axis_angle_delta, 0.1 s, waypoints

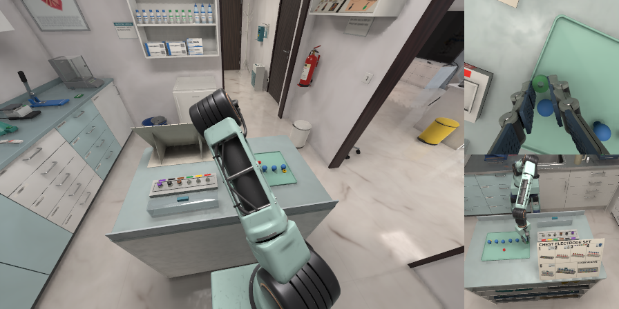R 632 37 957, 6 4 -100, 60 -80 1, 21. Base. Camera 2 122 1572, 72 -11 -68, -16 -99 0

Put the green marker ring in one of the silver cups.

position: -2.7 7.1 1.1; rotation: 0.00 0.01 1.00 13.5; gripper: 1.6
base: 0.1 0.0 0.0
